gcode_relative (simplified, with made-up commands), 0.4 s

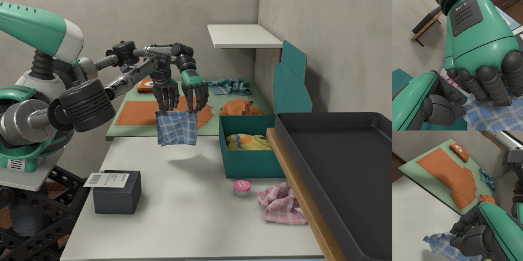R 454 47 995, 6 4 -100, 7 100 4, 0, tips 13 37 125, 21 52 126, 4 52 127, -13 49 123, -28 49 109. L 553 53 994, 6 -21 -98, -30 93 -22, 0, tips 16 -38 125, 22 -51 126, 1 -51 126, -13 -47 122, -27 -49 109. Base. Camera 518 -1116 1418, 4 92 -40, 100 -4 0

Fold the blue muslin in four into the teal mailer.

T1 G91 G1 X0.1 Y0.0 Z-0.6
T2 G91 G1 X0.1 Y0.2 Z-0.5
